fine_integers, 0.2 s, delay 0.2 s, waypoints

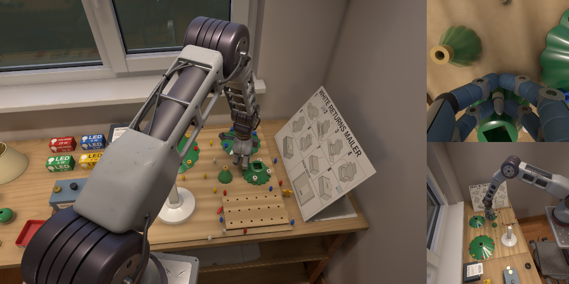R 769 -205 60, 0 0 -100, 99 -14 0, 0, tips 18 -5 146, 18 8 146, -18 13 146, -18 -11 146. Base. Camera 68 -199 908, 68 10 -73, 12 -99 -2
76890,-20517,5989,23676,20644,-70,0,1842,-472,14609,1842,821,14596,-1842,1310,14647,-1842,-1146,14612,0,0,0

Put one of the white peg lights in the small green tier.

76893,-20504,5991,23673,20646,-64,1613,1842,-1666,14637,1842,1655,14675,-1842,1526,14645,-1842,-1554,14615,-8,44,1
